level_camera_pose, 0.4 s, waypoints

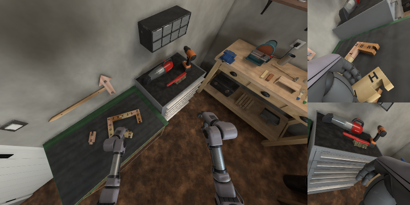R 330 696 206, 0 100 0, 0 0 100, 66, tips 15 6 125, 24 87 126, 5 87 126, -11 40 66, -27 38 59. L -245 903 157, 0 100 -1, -16 -1 -99, 40, tips 15 -20 124, 23 -75 125, 5 -75 125, -12 -43 55, -28 -40 51. Base. Head 0 63. Camera 1846, 0 89 45, 100 0 0
R583674302500600500500500600066t500500500i500500500m500500500r500500500l500500500 L439726289500600499484499401040t500500500i500500500m500500500r500500500l500500500 B500500500 E500500

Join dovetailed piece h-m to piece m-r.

R582674302500600500500500600066i500501500 L453724300500600499438500422025t501489498i500505499m500506499l500501501
